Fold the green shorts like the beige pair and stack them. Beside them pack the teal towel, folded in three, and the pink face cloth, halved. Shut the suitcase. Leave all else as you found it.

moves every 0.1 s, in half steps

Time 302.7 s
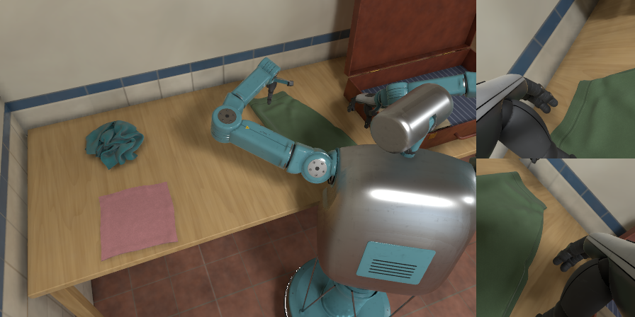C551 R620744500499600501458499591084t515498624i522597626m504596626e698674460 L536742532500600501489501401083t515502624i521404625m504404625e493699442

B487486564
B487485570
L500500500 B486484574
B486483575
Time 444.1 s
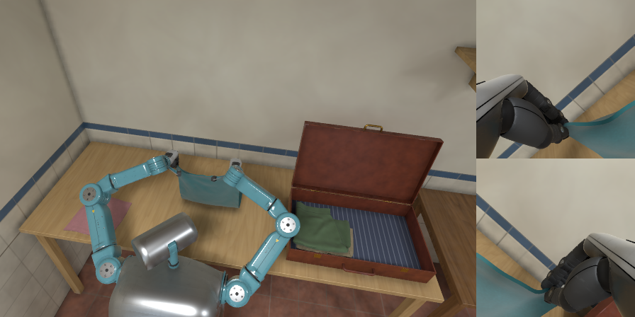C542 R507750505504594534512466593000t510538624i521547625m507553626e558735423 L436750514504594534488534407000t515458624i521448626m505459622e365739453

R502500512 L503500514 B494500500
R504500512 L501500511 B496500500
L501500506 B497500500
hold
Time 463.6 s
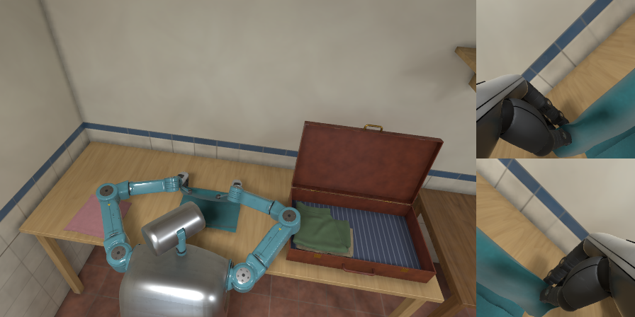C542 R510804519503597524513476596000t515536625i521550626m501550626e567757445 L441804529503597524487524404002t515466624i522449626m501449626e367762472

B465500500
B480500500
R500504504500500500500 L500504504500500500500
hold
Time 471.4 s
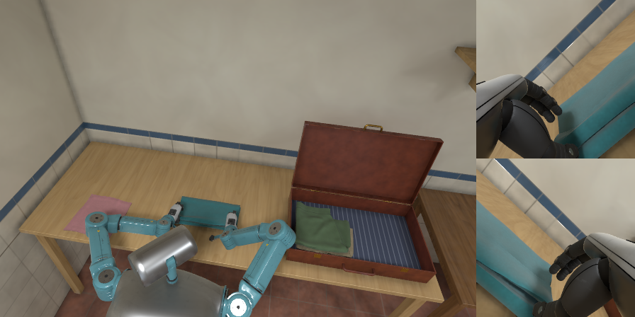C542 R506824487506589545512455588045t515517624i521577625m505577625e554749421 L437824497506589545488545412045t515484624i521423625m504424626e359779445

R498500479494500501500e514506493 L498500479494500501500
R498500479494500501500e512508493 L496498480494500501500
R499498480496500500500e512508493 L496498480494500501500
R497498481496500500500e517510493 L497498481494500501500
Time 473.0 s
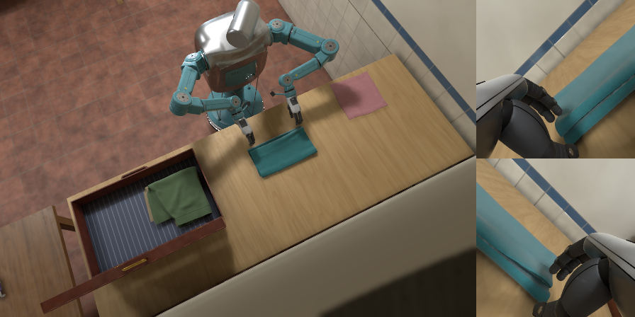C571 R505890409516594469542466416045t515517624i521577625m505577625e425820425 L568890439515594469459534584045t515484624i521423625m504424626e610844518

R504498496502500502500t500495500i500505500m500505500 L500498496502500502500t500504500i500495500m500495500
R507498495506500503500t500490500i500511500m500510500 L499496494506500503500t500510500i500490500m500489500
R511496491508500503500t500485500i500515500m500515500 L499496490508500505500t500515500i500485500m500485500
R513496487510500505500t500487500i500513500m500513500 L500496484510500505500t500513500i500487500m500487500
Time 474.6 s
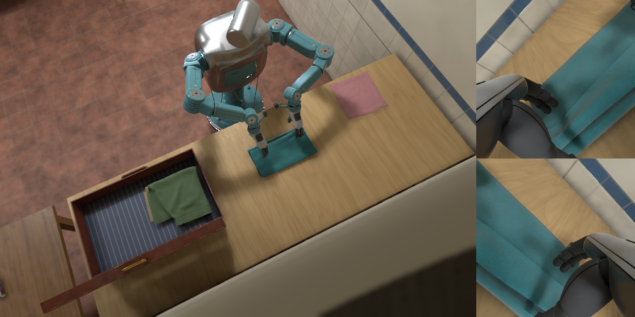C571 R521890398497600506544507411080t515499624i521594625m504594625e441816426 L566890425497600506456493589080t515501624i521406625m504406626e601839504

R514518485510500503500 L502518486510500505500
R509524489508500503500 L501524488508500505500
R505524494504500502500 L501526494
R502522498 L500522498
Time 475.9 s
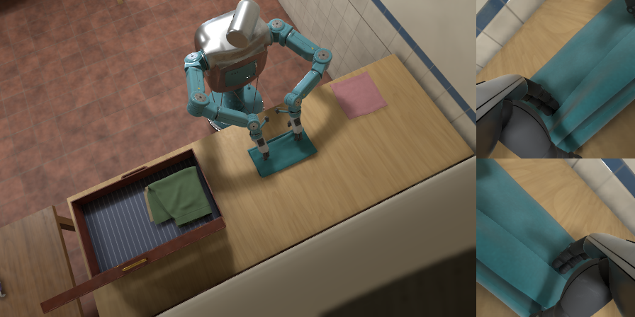C571 R522897397495599510544512411071t515504624i521590625m504590625e445821425 L566897424495599510456488589071t515496624i521410625m504410626e599843501

R497500508t500506500i500495500m500495500 L500502504t500494500i500505500m500505500
R497500508t500505500i500495500m500495500 L498500504t500495500i500505500m500505500
R495500508t500505500i500495500m500495500 L497500506t500495500i500505500m500505500
R495502506t500505500i500495500m500495500 L498500504t500495500i500505500m500505500
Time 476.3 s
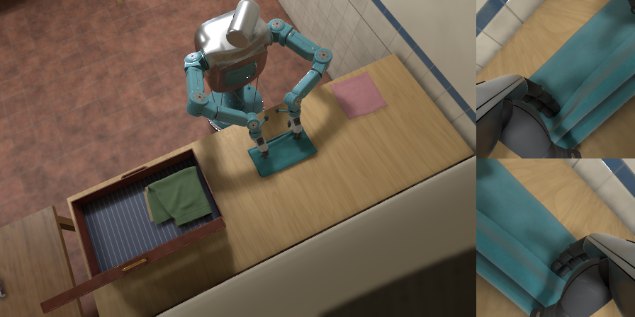C571 R521897398495599510544512411059t515510624i521584625m505584625e444821425 L565897425495599510456488589059t516490624i521416625m504416626e600843502

R497502506t500505500i500495500m500495500 L498502504t500495500i500505500m500505500
R497500508t500504500i500495500m500495500 L498502504t500496500i500505500m500505500
R497500508t500504500i500495500m500495500 L500500504t500496500i500505500m500505500
R495500506t500504500i500495500m500495500 L500498504t500496500i500505500m500506500
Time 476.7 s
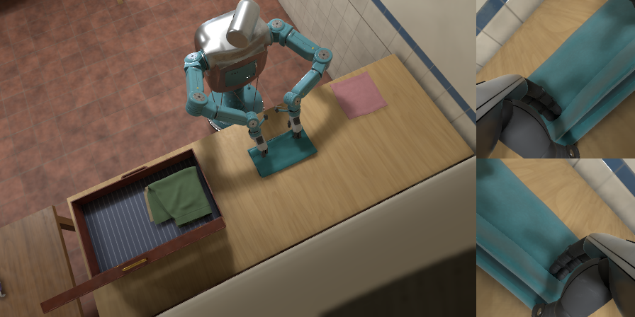C571 R521898400495599510544512411047t515515624i521577625m505578625e444820425 L565898425495599510456488589048t516485624i521422625m504422626e600843502

R495502506t500504500i500495500m500495500 L498498504i500505500m500506500
R497500508t500504500i500495500m499495500 L498498504t500496500i500505500m500506500
R497500508t500504500i500495500m499495500 L498498504i500505500m500506500e500492500
R497498508t500504500i500495500m500495500 L500498504t500496500i500505500m500506500
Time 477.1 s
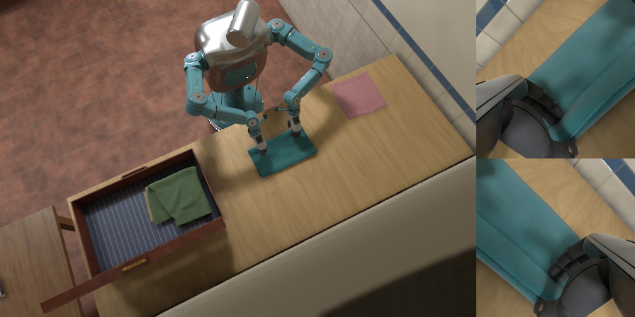C571 R520898401495599510544512411036t515520624i521571625m504572625e443820425 L564897426495599510456489589037t516481624i521428625m505429626e600842502

R495498508t500504500i500495500m500495500 L498500504t500496500i500505500m500506500
R497498508t500504500i500495500m500495500 L498500504t500496500i500505500m500506500
R497496506t500504500i500495500m500495500 L498498504t500496500i500505500m500506500
R497496506t500504500i500495500m500495500 L500496504t500496500i500505500m500506499
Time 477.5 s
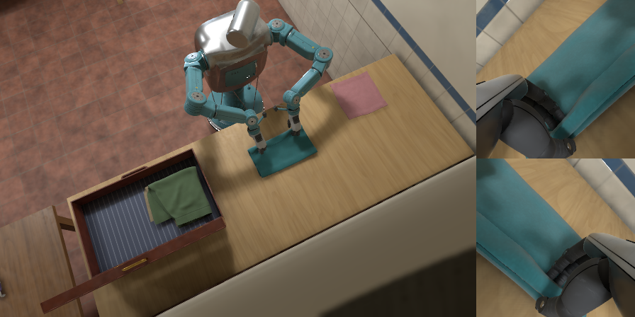C571 R519897403495599510544512411026t516525624i521565625m504566625e442819425 L564897427495599510456488589025t516476624i521434625m505437626e600842503

R497496508t500504500i500495500m500495500 L500496504t500496500i500505500m500506499
R497496508t500504500i500495500m500494500 L498496504t499496500i500505500m500506500
R495494508t499504500i500495500m500494500 L498496504t499495500i500506500
R495494508t499505500i500495500m500494500 L498498504t500495500i500506500m500505500
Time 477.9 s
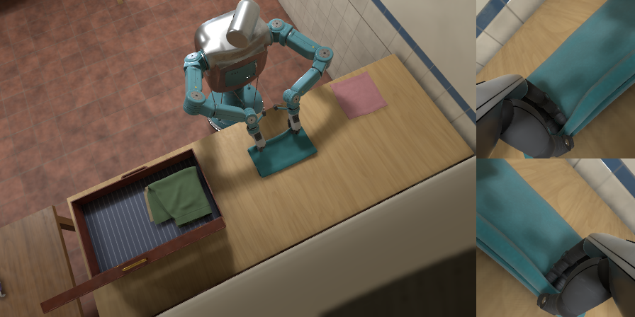C571 R518896404495599510544512411014t515529624i521559626m504559626e441818425 L564896428495599510456488589014t515471624i521441626m505443626e601841503

R497494508t500505500i500494500m500494500 L498498504t500495500i500506500m500506500
R497496506t500505500i500494500m500494500 L498498504t500495500i500506500m500505500
R495496506t500505500i500494500m500494500 L498498504t500495500i500506500m500505500
R495496506t500505500i500494499m500494499 L498498504t500495500i500507499m500506499
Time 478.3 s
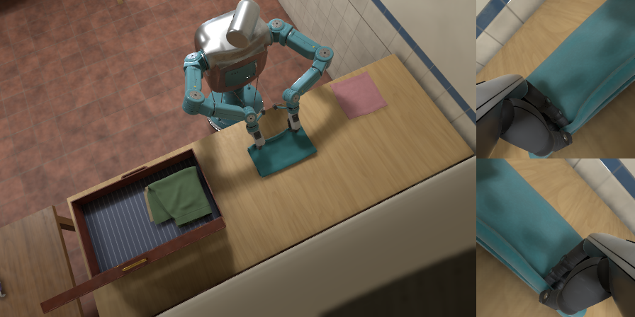C571 R517895406495599510544512411004t515534625i521553626m504552626e440818426 L563896429495599510456488589003t515466625i521447626m505449626e601841503

R497498508t500506500i500493498m500494499 L498498504t500494500i500507498
Rt500508499 Lt500493499
Rt501515495i499489496m501494497 Lt501485495i499511496m500506497
Rt503528489i498481492m501489494 Lt503473489i497519492m500510495
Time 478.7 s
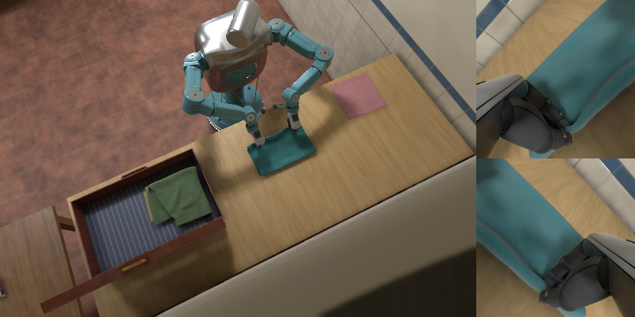C571 R517895406495599510544512411001t515534625i521551626m504550627e440817426 L563895429495599510456488589001t515466625i522449626m504451626e601841503

Rt505538482i497474487m502485492 Lt505463482i496526487m501514492
Rm502486492
hold
hold
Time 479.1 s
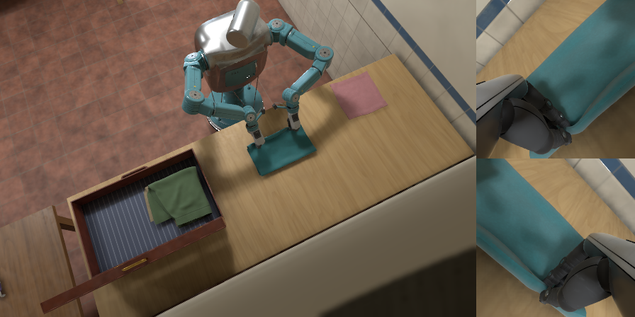C571 R517895406495599510544512411000t515535625i521550626m503549626e440817426 L563895429495599510456488589000t515465625i522450625m504452626e601841503

R500492498 L502492498
R502482496498500498500 L502482496498500498500
R503472492494500497500 L505470492494500497500
R505468489494500497500e501480508 L505464490492500497500
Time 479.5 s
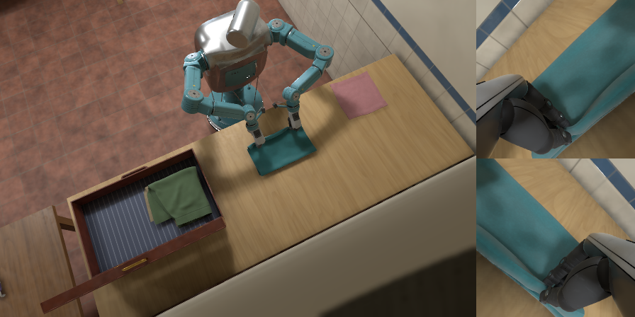C571 R518891405496600508544509411000t515535625i521550626m503549626e439816426 L564891428496600508456491589000t515465625i522450625m504452626e601839504

R508458485492500497500 L508458485492500497500
R510452481490500495500 L510452481490500495500
R511450475489500495500 L511450475490500495500
R513452473489500495500 L513450473490500495500
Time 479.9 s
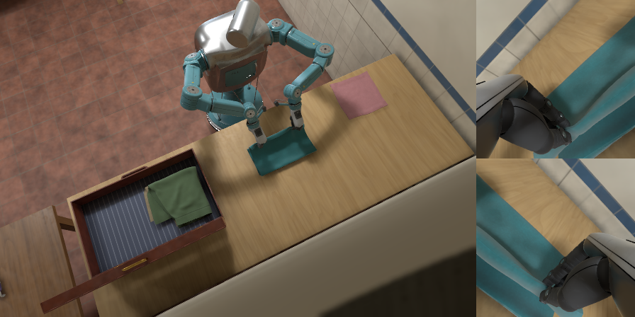C571 R520881400499600501545501410000t515535625i521550626m503549626e439811428 L566881423499600501456499590000t515465625i522450626m504452626e601836503

R515452471489500495500 L515452471489500495500e494472497
R515456469490500495500 L515456469489500495500e492476495
R518458466490500495500 L518458466490500495500
R518460462490500495500 L518460462490500495500
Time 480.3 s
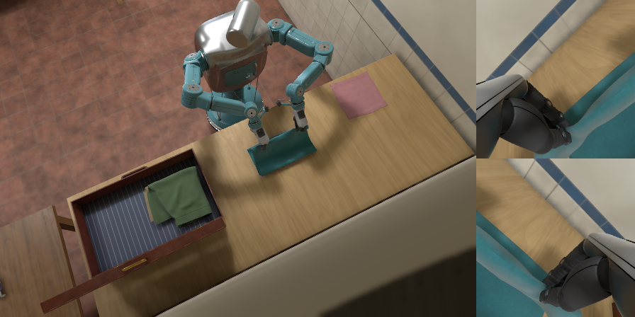C571 R523872394503600495544494411000t515535625i521550626m503549626e440809429 L569872417502600495456506589000t515465625i522450626m504452626e599831502

R520462460490500495500 L518462460490500495500i496525487
R520466460490500495500 L521466458490500495500
R521474458489500495500 L523474456489500495500
R521480454489500495500 L523480456489500495500
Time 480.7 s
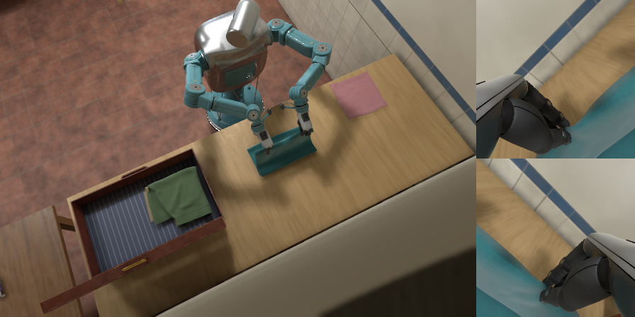C571 R528865384506599487544485411000t515535625i521550626m503549626e443809429 L574865406506599487456515589000t515465625i522450626m504452626e596829499

R525484452490500495500 L523484454489500495500
R525486450490500495500 L524484450489500495500
R524490450489500495500 L525490450490500495500e478498478
R524494450489500495500 L525496450490500495500e478500480
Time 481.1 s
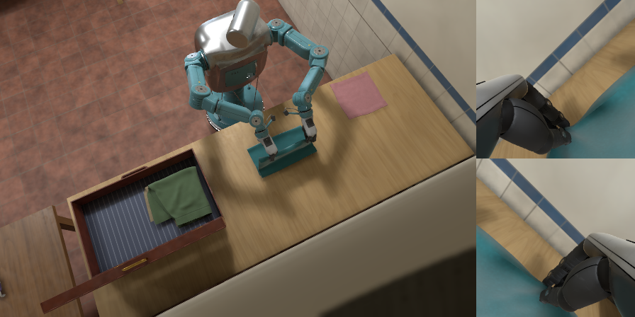C571 R534862373510597480543477413000t515535625i521550626m503549626e449812429 L580862396510597480457522587000t515465625i522450626m504452626e592830495

R525504450 L524504450
R523512452 L523512454
R520520460 L520520460
R518520466 L518520466
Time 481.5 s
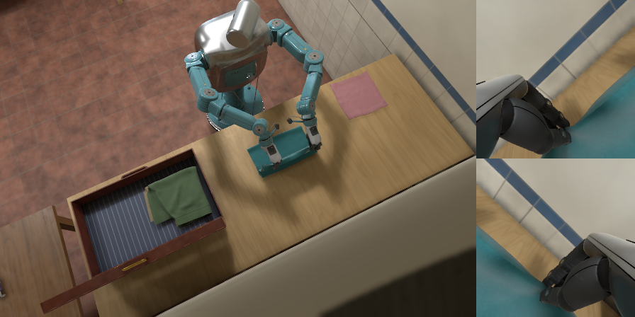C571 R538864364510597478543476413000t515535625i521550626m503549626e457818429 L584864387511597479457524587000t514465625i522450626m504452626e586832490

R513518475 L513518473
R508514483 L508514481
R505508490 L503508490
hold
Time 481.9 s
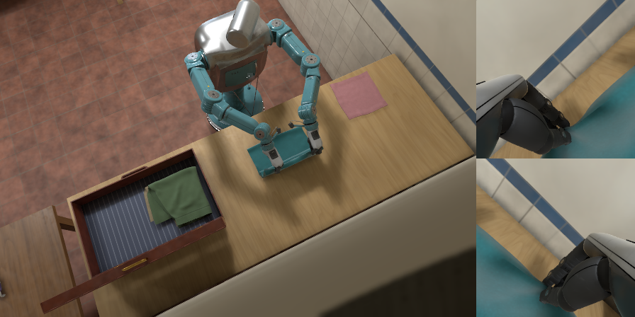C571 R540867360511597478543476413000t515535625i521550626m503549626e461823429 L586867383511597478457524587000t514465625i522450626m504452626e582834487

hold
hold
hold
hold
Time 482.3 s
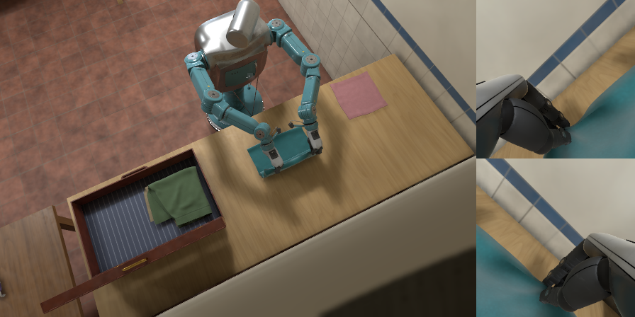C571 R540867360511597478543475413000t515535625i521550626m503549626e461823429 L586867383511597478457524587000t514465625i522450626m504452626e582834487

hold
hold
hold
hold
hold
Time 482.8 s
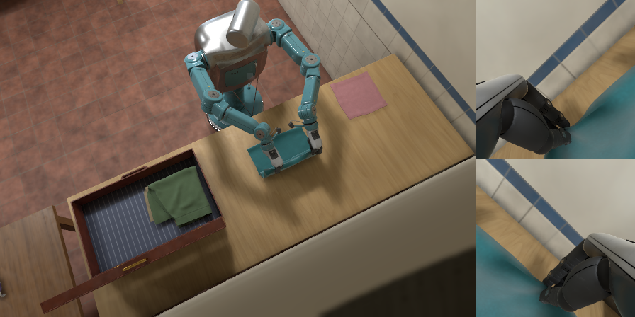C571 R540867360511597478543475413000t515535625i521550626m503549626e461823429 L586867383511597478457524587000t514465625i522450626m504452626e582834487

hold
hold
hold
R500496498498500498500 L500494500498500500500
R502490498i497475487 L502488498496500498500
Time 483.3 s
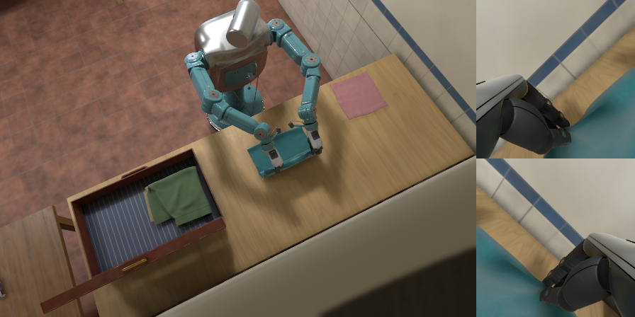C571 R540867360511597477543475413000t515535625i521550626m503549626e461823429 L586867383511597478457525587000t514465625i522450626m504452626e582834487

R502482496496500498500 L503482494496500498500
R503478494494500497500 L503480492494500497500
R505476489492500497500 L505476489492500497500
R508476485490500495500 L508474485490500495500
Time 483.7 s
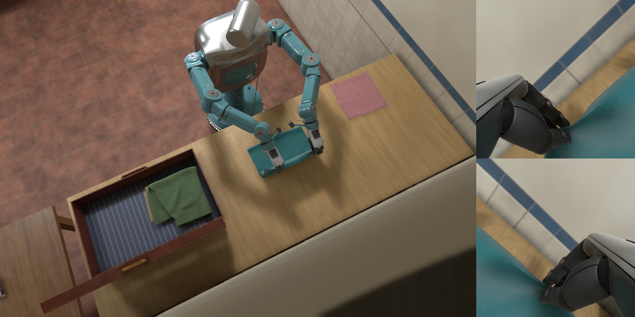C571 R541862358513596474542471414000t515535625i521550626m503549626e461821429 L587863381513596474458529586000t514465625i522450626m504452626e581833487

R510480481490500495500 L510480481490500495500
R511490475490500495500 L511490477490500495500
R513504473492500497500 L513504473492500497500
R515514473492500497500 L513514473492500497500
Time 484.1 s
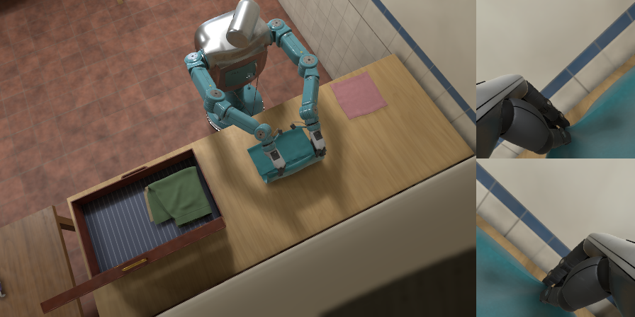C571 R543860354516594468541465416000t515535625i521550626m503549626e465824430 L589860377516593468459536584000t514465625i522450626m504452626e578833484

R513522475494500497500 L513522475
R510524479496500498500 L510524479496500498500t505464483
R508522483 L508522483
R507520489 L507522489
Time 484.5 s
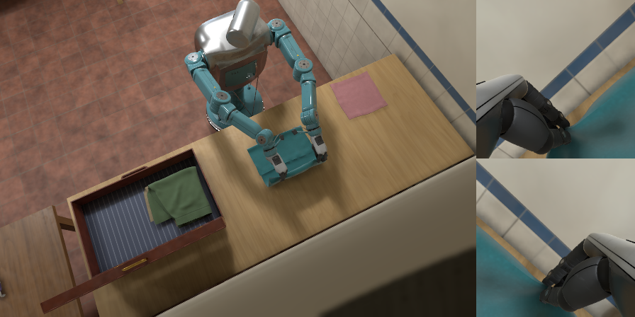C571 R545865349517592465541461417000t515535625i521550626m503549626e471830432 L592865371517592465459539583000t514465625i522450626m504452626e572836481

R505518492 L505518492
R503514494 L501514494
hold
R502502500 L500502500
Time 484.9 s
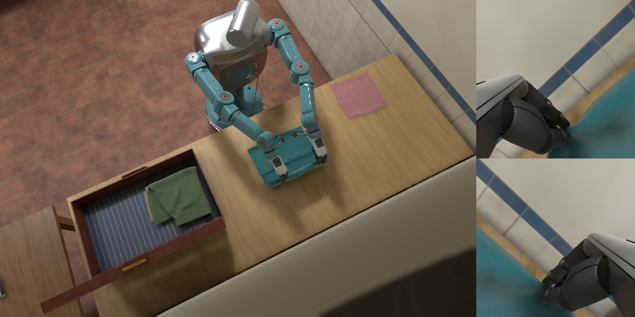C571 R546868348517592465541461417000t515535625i521550626m503549626e474834433 L592868370517592465459539583000t514465625i522450626m504452626e569838480

hold
hold
hold
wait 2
R497500506 L497500506502500500500
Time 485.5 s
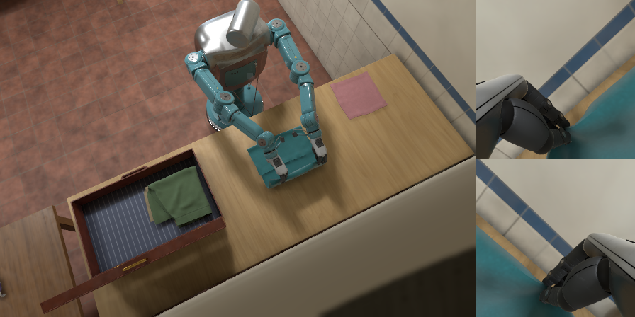C571 R546868348517592465541461417000t515535625i521550626m503549626e474834433 L592868370517592465459539583000t514465625i522450626m504452626e569838480

R493500511502500502500 L495500511504500502500
R488500519506500503500 L490500521506500503500
R487502527508500503500 L487502529506500503500e548488523
R484504534510500505500 L484504534508500505500
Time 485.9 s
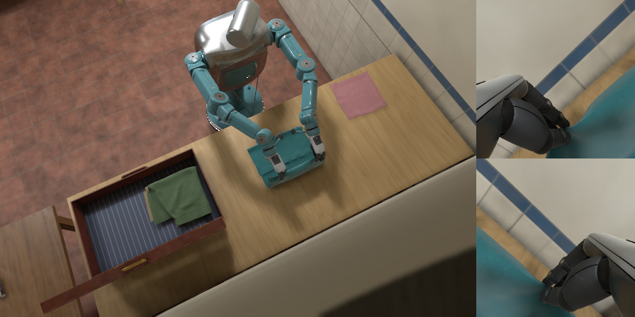C571 R544868352516594469541465416000t515535625i521550626m503549626e467829430 L590868375516594469459535584000t514465625i522450626m504452626e576837483

R480504540510500505500 L482504540510500505500
R477504542510500505500e461464492 L479506542511500505500
R477506542510500505500e464466496 L479506542511500505500
R479508542511500505500 L479506542510500505500
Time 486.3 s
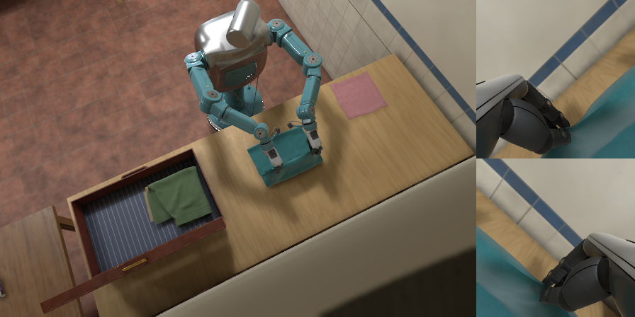C571 R539870362512596475542472414000t515535625i521550626m503549626e459822429 L585870384512596476457527586000t514465625i522450626m504452626e584835488

R479508542511500505500 L479506542510500505500
R479508542510500505500 L480508540510500505500
R480510540510500505500 L480510540510500505500
R480512538510500505500 L480512540511500505500
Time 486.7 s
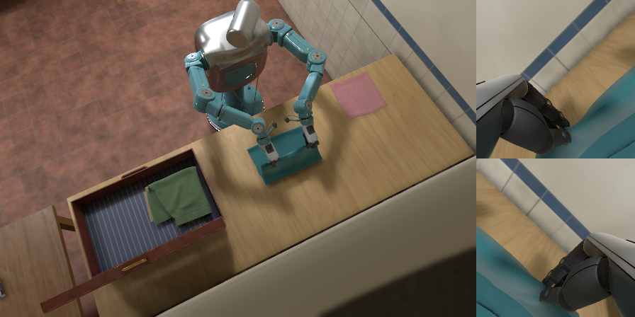C571 R535872371509598482543480412000t515535625i521550626m503549626e453818428 L581872393509598482456520588000t514465625i522450626m504452626e590835493

R482514540511500505500 L480516538511500505500e515494514
R482518538511500505500 L482520536511500505500
R482520536511500505500 L482522536511500505500
R482524534511500505500 L482522536511500507500
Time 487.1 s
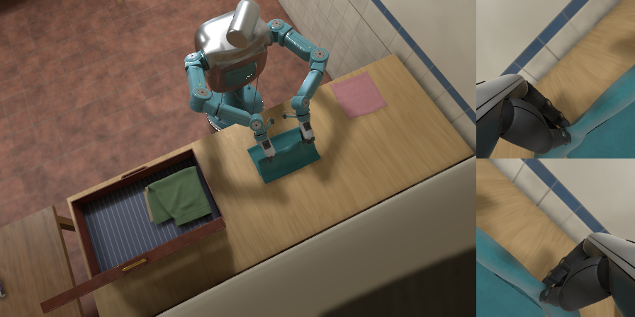C571 R531875378506599489544487411000t515535625i521550626m503549626e449816428 L577875401506599489456513589000t514465625i522450626m504452626e593834495

R482526534511498505500 L482524534511500507500
R484528534513500507500 L484528533513500505500
R484532533513500507500 L485532531513500505500
R487534529513500507500 L485534531513500507500
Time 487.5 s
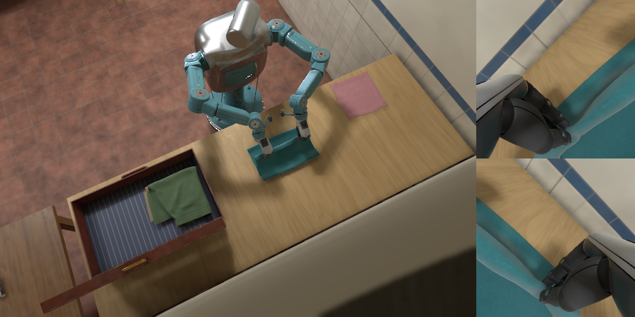C571 R527882387501600499544498410000t515535625i521550626m503549626e446816427 L573882409501600499455502589000t514465625i522450626m504452626e595836497

R485536527513500505500 L487534529511500507500
R487536525511500505500 L487536525511502505500
R487538523510500505500 L489538523511500505500e502508502
R490536519510500505500 L492536519510500505500
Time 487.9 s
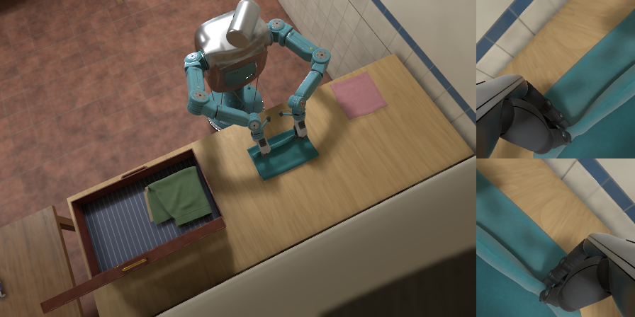C571 R524890392497600507544507411000t515535625i521550625m503549626e446819426 L570890415497600507456493589000t514465625i522450626m504452626e596839498

R492530515510500505500 L492530515508500505500
R495524511 L495526510506500503500
R497518508504500502500 L497518506504500500500
L498508504
